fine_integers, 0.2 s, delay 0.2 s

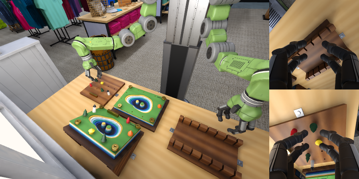R 475 -437 67, 5 17 -98, -97 25 -1, 26, tips 19 -21 147, 18 21 147, -18 21 147, -18 -21 147. L 475 389 131, 0 -1 -100, 67 74 0, 34, tips 18 25 147, 18 -25 147, -18 -24 146, -18 24 146. Base. Camera 873 235 622, -55 -44 -71, -54 83 -10
47505,-43656,6733,-18369,23680,1525,2564,1853,-2080,14669,1842,2084,14683,-1842,2053,14659,-1842,-2090,14687,47462,38932,13105,11289,29307,-83,3352,1809,2462,14655,1842,-2490,14661,-1842,-2418,14622,-1842,2425,14647,0,0,0

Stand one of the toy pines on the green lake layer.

47557,-43584,4646,-18359,23685,1549,2216,1853,-1780,14669,1842,1784,14683,-1842,1754,14659,-1842,-1790,14687,47463,38938,13104,11287,29303,-99,3319,1855,2488,14649,1842,-2461,14654,-1842,-2384,14624,-1842,2434,14642,12,1,2
